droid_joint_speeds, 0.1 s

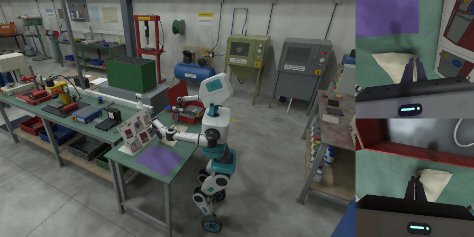R joints 87 67 -92 81 -72 76 -68, 501 -382 42, 8 34 -94, -98 21 0, 4. L joints 87 0 -91 45 -74 76 -59, 567 -63 42, -7 -34 -94, 98 -20 0, 11. Torso joints 316. Base. Camera -59 1495 1219, 24 -83 -50, -96 -27 0

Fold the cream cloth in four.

[0.13, 0.14, 0.06, 0.23, -0.02, 0.14, 0.14, 0.95, 0.12, 0.22, 0.02, 0.47, 0.01, 0.02, 0.27, 0.96, 0.002, 0.000, 0.000, 0.00]
